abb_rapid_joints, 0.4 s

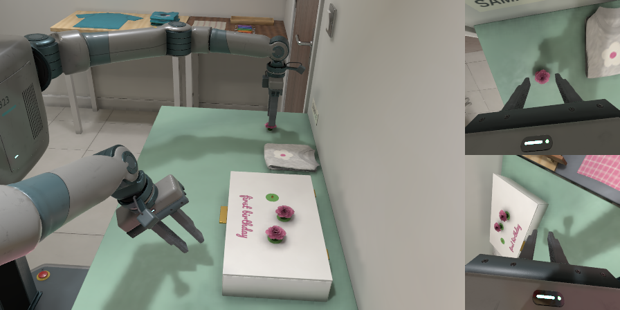R joints 116 55 -123 137 -119 54 -18, 546 -201 110, 47 25 -85, -81 -27 -53, 29. L joints 89 43 -92 47 91 -87 5, 750 510 50, 0 0 -100, 1 -100 0, 68. Torso joints 600. Base. Camera 639 -818 723, -2 84 -54, 100 4 4
T_ROB_R: MoveAbsJ [115.6,54.5,-122.8,136.9,-118.5,53.6,-17.8], vmax, fine, tool0;
T_ROB_R: g_MoveTo 28.8;
T_ROB_L: MoveAbsJ [88.7,42.6,-91.6,47.4,91.0,-87.4,5.2], vmax, fine, tool0;
T_ROB_L: g_MoveTo 67.6;
Set_torso [599.6];
Set_base [0.0,0.0,0.0];

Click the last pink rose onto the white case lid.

T_ROB_L: MoveAbsJ [86.5,42.2,-91.2,46.6,90.6,-85.6,4.9], vmax, fine, tool0;
T_ROB_L: g_MoveTo 61.6;
Set_base [-0.1,-0.1,0.0];
